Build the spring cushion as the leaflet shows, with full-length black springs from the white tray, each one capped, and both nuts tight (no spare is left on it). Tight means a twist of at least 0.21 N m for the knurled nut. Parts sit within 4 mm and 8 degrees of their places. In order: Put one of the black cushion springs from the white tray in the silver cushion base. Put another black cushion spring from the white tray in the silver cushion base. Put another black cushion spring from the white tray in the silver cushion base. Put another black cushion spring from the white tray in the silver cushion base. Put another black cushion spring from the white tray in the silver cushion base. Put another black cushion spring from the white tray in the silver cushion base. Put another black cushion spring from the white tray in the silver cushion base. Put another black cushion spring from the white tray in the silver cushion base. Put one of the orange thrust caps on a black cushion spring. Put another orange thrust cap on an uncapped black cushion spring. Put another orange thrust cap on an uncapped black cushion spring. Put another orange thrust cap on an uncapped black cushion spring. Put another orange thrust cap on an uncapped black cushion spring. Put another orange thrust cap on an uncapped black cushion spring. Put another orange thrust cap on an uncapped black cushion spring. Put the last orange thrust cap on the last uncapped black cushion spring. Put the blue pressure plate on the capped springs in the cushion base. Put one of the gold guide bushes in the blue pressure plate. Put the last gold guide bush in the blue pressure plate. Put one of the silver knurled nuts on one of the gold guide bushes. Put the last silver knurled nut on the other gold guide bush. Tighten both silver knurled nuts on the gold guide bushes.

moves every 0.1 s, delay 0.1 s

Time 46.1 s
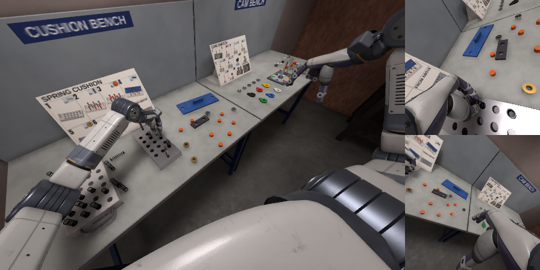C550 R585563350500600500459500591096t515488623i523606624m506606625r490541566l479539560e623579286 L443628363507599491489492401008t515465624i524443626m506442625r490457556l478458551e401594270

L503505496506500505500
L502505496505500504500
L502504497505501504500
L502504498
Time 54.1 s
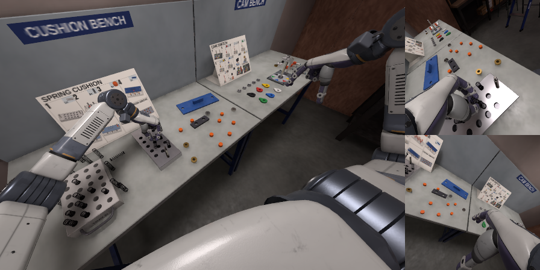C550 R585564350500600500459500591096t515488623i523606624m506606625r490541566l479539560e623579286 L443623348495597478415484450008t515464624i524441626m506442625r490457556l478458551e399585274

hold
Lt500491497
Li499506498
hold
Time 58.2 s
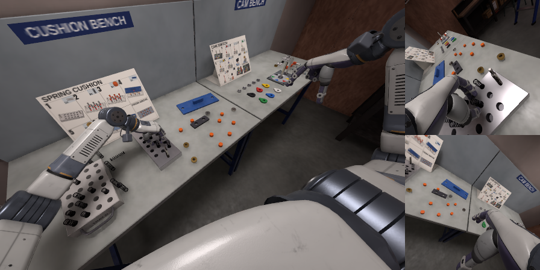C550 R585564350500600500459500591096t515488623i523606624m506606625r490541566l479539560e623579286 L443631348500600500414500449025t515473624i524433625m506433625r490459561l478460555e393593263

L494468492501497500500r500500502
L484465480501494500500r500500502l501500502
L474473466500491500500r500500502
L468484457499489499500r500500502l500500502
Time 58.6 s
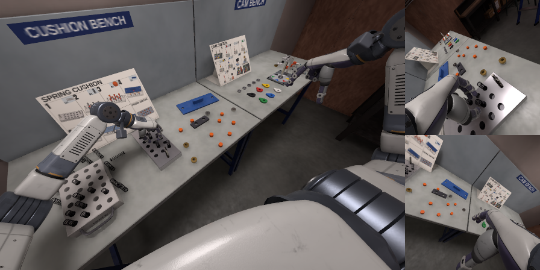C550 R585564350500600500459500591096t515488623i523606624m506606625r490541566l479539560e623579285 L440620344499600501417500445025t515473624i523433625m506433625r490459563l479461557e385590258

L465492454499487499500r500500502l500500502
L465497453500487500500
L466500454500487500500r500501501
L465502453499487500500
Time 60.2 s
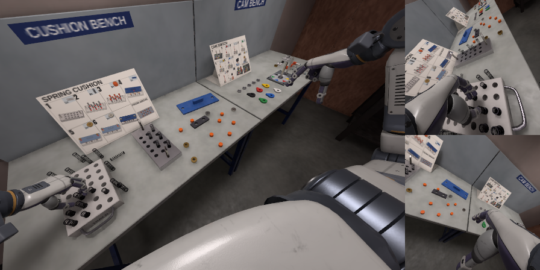C550 R585564350500600500459500591096t515488623i523606624m506606625r490541566l479539560e623579286 L392622280500600500464500407025t515473624i523433625m506433625r490460566l478461559e365556180

hold
hold
hold
hold
hold
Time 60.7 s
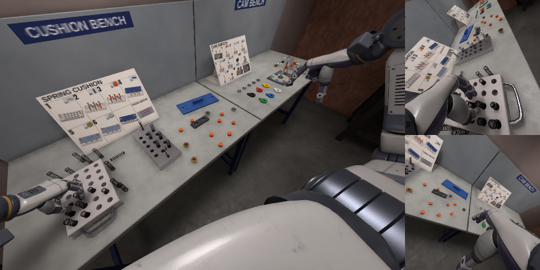C550 R585564350500600500459500591096t515488623i523606624m506606625r490541566l479539560e623579286 L391622279500600500465500406025t515473624i523433625m506433625r490460566l478461559e366555179

hold
L500505499
L499510499
L499513499
L499512500t500495500i500505500m500504500
L500510500
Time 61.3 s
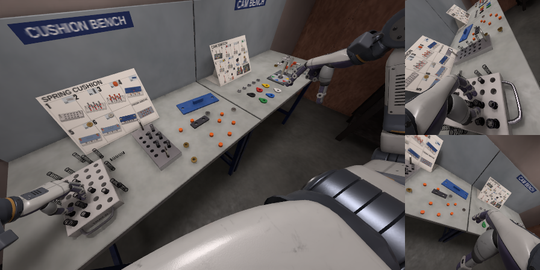C550 R585564350500600500459500591096t515488623i523606624m506606625r490541566l479539560e623579286 L391626279500600500465500406025t515473624i523433625m506433625r490460566l478461559e365556180

L500507500i500505500m500504500
L500504500t500496500i500505500m500504500
Lt500496500i500505500m500504500
Lt500496500i500506500m500504500
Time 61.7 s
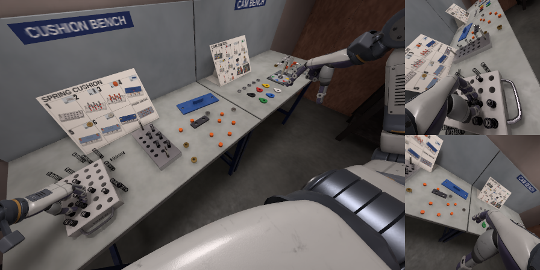C550 R585564350500600500459500591096t515488623i523606624m506606625r490541566l479539560e623579286 L391628279500600500465500406013t515468624i523440626m506439625r490460566l478461559e365557180

L500500500500500499500t500501500i500502500m500505500
Lt500497499i500502499m500501500
Lt501491497i499504498m500502498r500500499l500500499
Lt501487496i499504498m500502498r500500497l501500497
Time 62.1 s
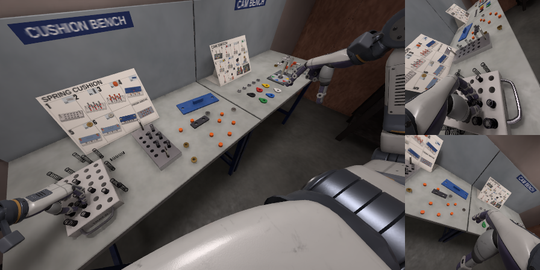C550 R585564350500600500459500591096t515488623i523606624m506606625r490541566l479539560e623579286 L391628279500600500465500406011t515468624i524442626m506441626r490460566l478461559e365557180

Lt501489497m500503498
Li499505498m500504498r500500497l501499497
L500490500m500505498r500500497
L500473500i499506498l500500498
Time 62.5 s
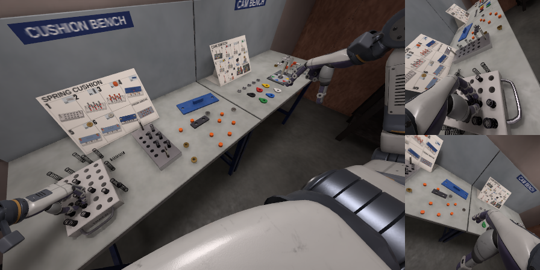C550 R585564350500600500459500591096t515488623i523606624m506606625r490541566l479539560e623579286 L391628279501600500465500406009t515465624i524442625m506440625r490460562l479460556e365557180

L502459507500498500500t501490497r500500497l500500498
L506456518498494500500l500500498
L511467534497490499500t501489497m499506498r500499497l500499498
L513484549496485498500t501488496i499506498l500499498e492559553
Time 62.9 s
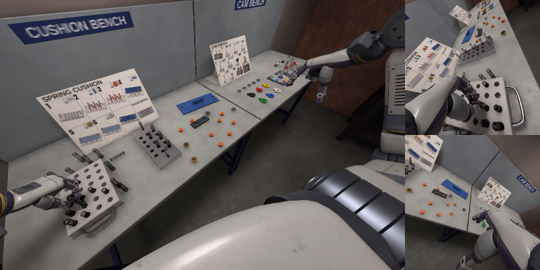C550 R585564350500600500459500591096t515488623i523606624m506606625r490541566l479539560e623579286 L392614283501600499469499405008t515465624i524442625m506441625r490460559l479460553e364561184

L515498558497482498500e497562569
L517504562497481498500t501487496i498507498m500507497r499499499l500499499
L518506561497481498500l500499499
L518507560497481497500r500499499
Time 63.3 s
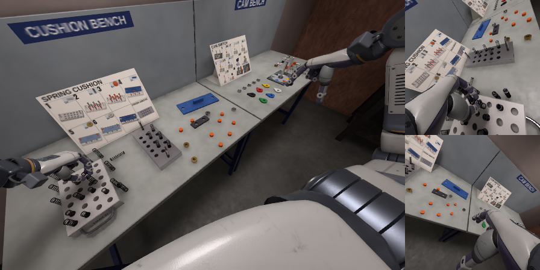C550 R585564350500600500459500591096t515488623i523606624m506606625r490541566l479539560e624579286 L399613304505600495491496401008t515465624i524443625m506441625r490459557l478458551e365582210

L518509559497481497500
L517510559497482497500
L517511560497482497500r499499499
L517511560498481497500
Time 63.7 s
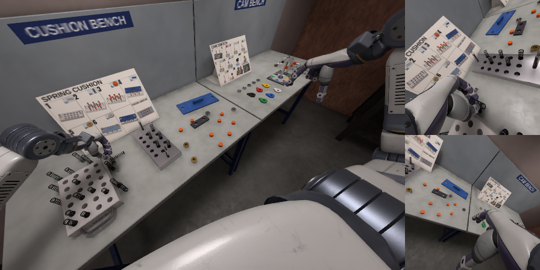C550 R585564350500600500459500591096t515488623i523606624m506606625r490541566l479539560e623579286 L405615326511599493515491401008t515465624i523443625m506441625r490458556l478458551e373591235

L517512559498481497500
L516512558499482497500
L515512554499483497500
L514512549499484497500
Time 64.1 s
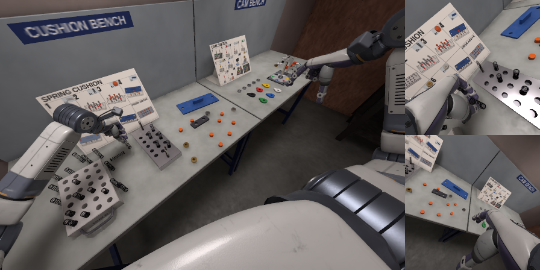C550 R585564350500600500459500591096t515488623i523606624m506606625r490541566l479539560e623579286 L412619348517598493537487408008t515465624i523443625m506441625r489457556l478458551e386593256

L511511538500487498500
L507511526500491499500
L503509515
hold
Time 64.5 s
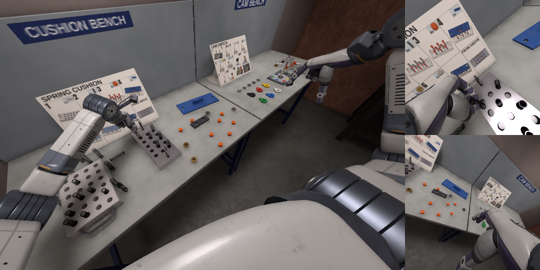C550 R585564350500600500459500591096t515488623i523606624m506606625r490541566l479539560e623579285 L416623362521598495550484415008t515465624i523443625m506441625r489457556l478458551e394592266

hold
hold
hold
hold
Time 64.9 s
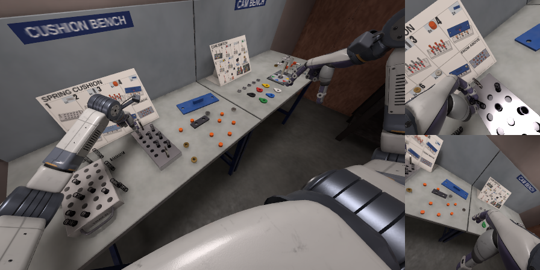C550 R585564350500600500459500591096t515488623i523606624m506606625r490541566l479539560e623579286 L416624363521598495551485415008t515465624i523443625m506441625r489457556l478458551e394592266

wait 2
L499501500
L499502501
L498503501
L497503501
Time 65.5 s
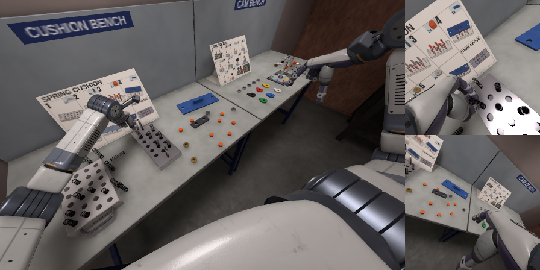C550 R585564350500600500459500591096t515488623i523606624m506606625r490541566l479539560e623579286 L416624363521598495551485415008t515465624i523443625m506441625r489457556l478458551e395592266

L495503501
L495503501e497497499
L495503501
L495503501
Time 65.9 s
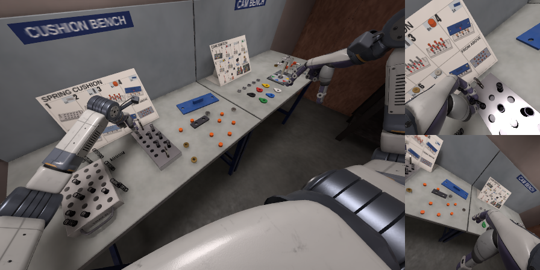C550 R585564350500600500459500591096t515488623i523606624m506606625r490541566l479539560e623579286 L414626363521598495551485415008t515465624i523443625m506441625r489457556l478458551e394592266

L496503501
L500504500501499502500
L503504500501500503500
L506505499501500505500
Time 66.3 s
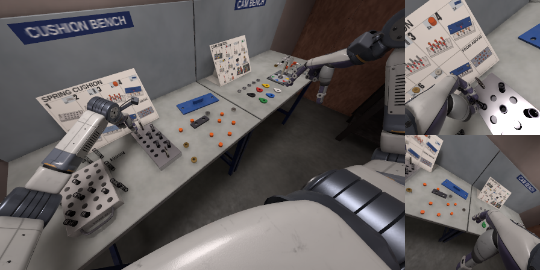C550 R585564350500600500459500591096t515488623i523606624m506606625r490541566l479539560e623579286 L414627363519598496551486415008t515465624i523443625m506441625r489457556l478458551e394592265

L506504499502500506500
L506504498502500507500
L505504499502501507500
L505504499501501508500
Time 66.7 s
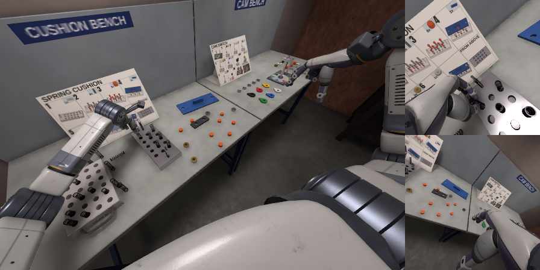C550 R585564350500600500459500591096t515488623i523606624m506606625r490541566l479539560e623579286 L416628363511599498552492415008t515465624i523443625m506441625r489457556l478458551e395593265

L505504499502501508500
L505504499502500507500
L503504499501500506500
L502505499
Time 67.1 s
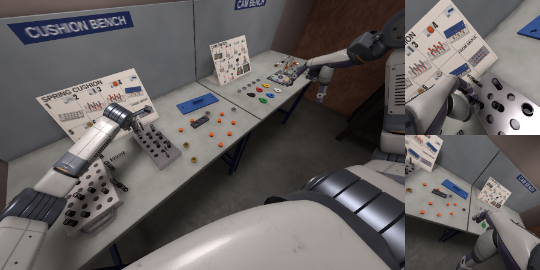C550 R585564350500600500459500591096t515488623i523606624m506606625r490541566l479539560e623579286 L417630363502600500552499414008t515465624i523443625m506441625r489457556l478458551e395594265

L501504500500500502500
hold
L500502500
hold
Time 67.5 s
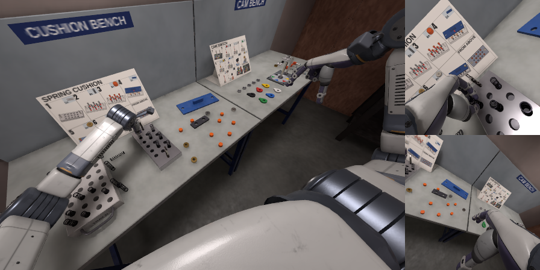C550 R585564350500600500459500591096t515488623i523606624m506606625r490541566l479539560e623579286 L417631363500600500552500414008t515465624i523443625m506441625r489457556l478458551e396594266

hold
L500501500t501493498i499504499m500505498
L500500500t500499500i500501500m500501500
Lt500502500i500498500m500498500
Lt500503500i500496500m500496500
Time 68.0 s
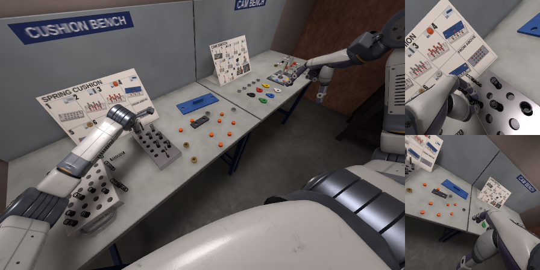C550 R585564350500600500459500591096t515488623i523606624m506606625r490541566l479539560e623579286 L417631363500600500552500414010t515466624i524442626m506440625r489457556l478458551e396594266

Lt500507500i500491500m500492500r500501501l500501501
Lt500507500i500491500m500493500r501503503l500500503
Lt500504500i500495500m500497500r500502506l500501504
Ll501502506
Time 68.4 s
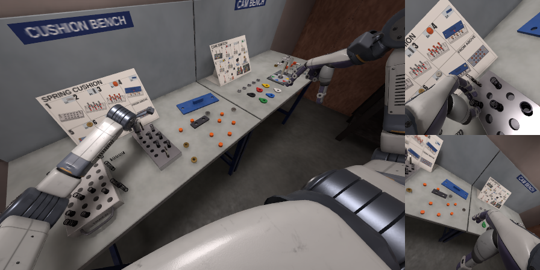C550 R585564350500600500459500591096t515488623i523606624m506606625r490541566l479539560e623579286 L417631363500600500552500414025t515473624i524433626m506433625r490460559l478458554e396594265

L498490495r500500503
L495476489r500500502l500501502
L489470475r500500502l500500502
L483476460r500500502
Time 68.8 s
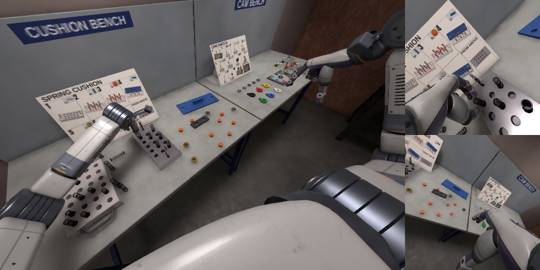C550 R585564350500600500459500591096t515488623i523606624m506606625r490541566l479539560e623579285 L415624359500600500552500414025t515473624i523433626m506433625r490460563l478460558e392593263

L478487448r500500502e465500459
L476494444r500500502
L476497443l501501501
L477499444
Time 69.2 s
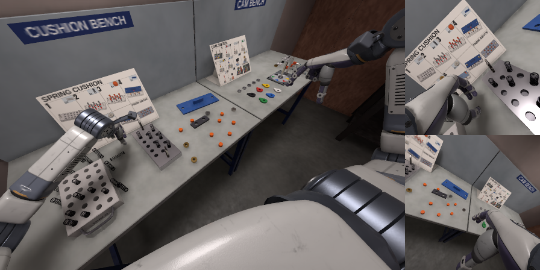C550 R585563350500600500459500591096t515488623i523606624m506606625r490541566l479539560e623579286 L407620339500600501552501414025t515473624i523433626m506433625r490460565l478461559e380593247

L476499443
L476500444
L476501443
L477502444e479479438
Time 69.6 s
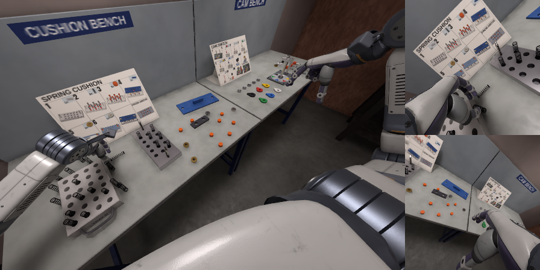C550 R585564350500600500459500591096t515488623i523606624m506606625r490541566l479539560e623579286 L398620317500600501552501414025t515473624i523433626m506433625r490460566l479461560e370591225

L477502444
L477502444499499500500
L478502449
L481503455
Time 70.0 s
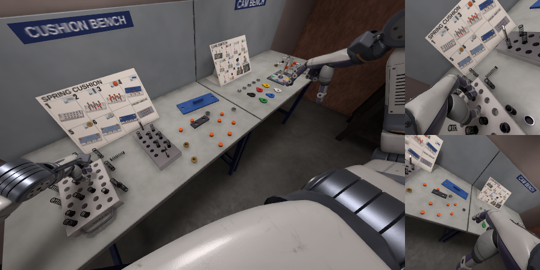C550 R585563350500600500459500591096t515488623i523606624m506606625r490541566l479539560e623579286 L389621297499600500552501415025t515473624i523433626m506433625r490460566l479461560e365579201

L486503467500500499500
L491505477
L495504488
hold
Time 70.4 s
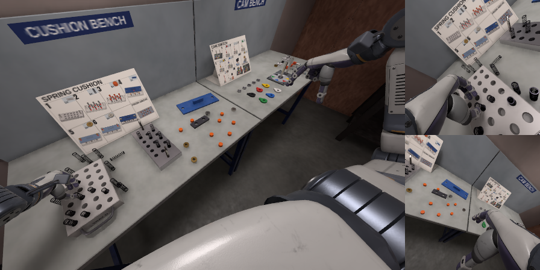C550 R585563350500600500459500591096t515488623i523606624m506606625r490541566l479539560e623579286 L385622287500600500552500415025t515473624i523433626m506433625r490460566l479461560e364569189

hold
hold
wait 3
L500505499
L500511499
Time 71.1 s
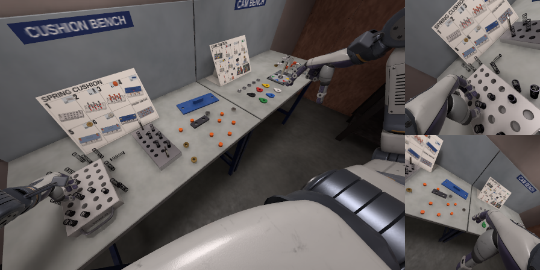C550 R585563350500600500459500591096t515488623i523606624m506606625r490541566l479539560e623579286 L385622286500600500552500415025t515473624i523433626m506433625r490460566l479461560e364569188

L500514499
L500512500t500495500i500505500m500505500
L500509499
L500507500i500506500m500505500
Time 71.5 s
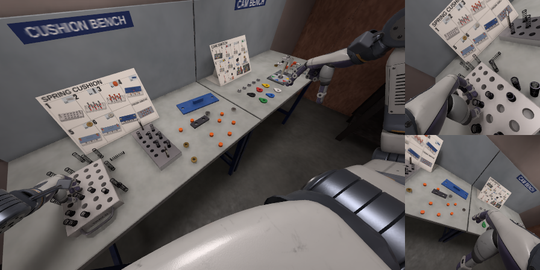C550 R585563350500600500459500591096t515488623i523606624m506606625r490541566l479539560e623579286 L385627286500600500552500415020t515471624i524436626m506436625r490460566l479461560e364570188

L500504500t500496500i500506500m500505500
Lt500496500i500506500m501505500
Lt500496500i500506500m501505500
Lt500501500i500501499m500502500
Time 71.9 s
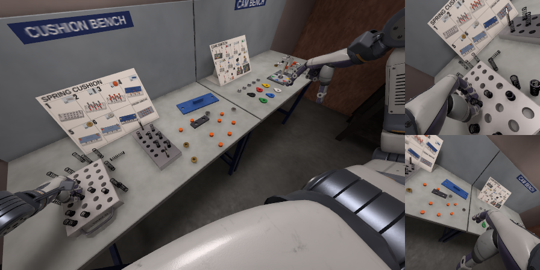C550 R585563350500600500459500591096t515488623i523606624m506606625r490541566l479539560e623579286 L385628286500600500552500415011t515467625i524441626m506442625r490460566l479461560e364570188

Lt501494498i499504498m499502499l500500499
Lt501487496i499506498m499504498r500500497l500500497
Lt502483495i499508498m500505497l501500497
Lt502485495i498508497r500500497
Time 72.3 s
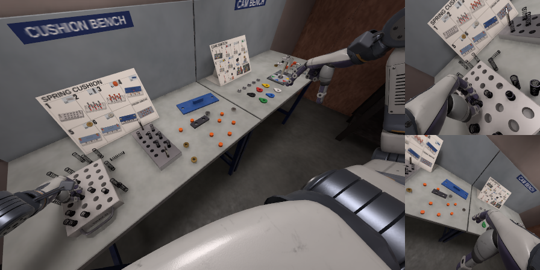C550 R585563350500600500459500591096t515488623i523606624m506606625r490541566l479539560e623579286 L385628286500600500552500415008t515466624i524442626m506443625r490460564l479461558e365570188

Li498510496m500506497r500500497l501499497
L500490500
L500473500r500500497l500500498
L504457504i497509497r500499497l500500498
